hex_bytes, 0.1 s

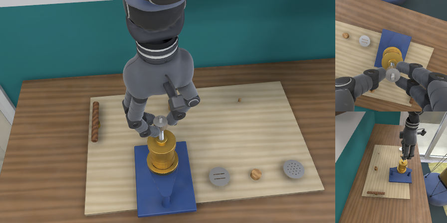R -17 500 345, 1 100 0, -95 1 -30, 16, tips 0 -20 176, 15 19 178, -15 19 178. Camera 1551, -1 81 59, 100 1 0

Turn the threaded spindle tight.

80F8048028097F4A0EFD7800800800800800800800800800
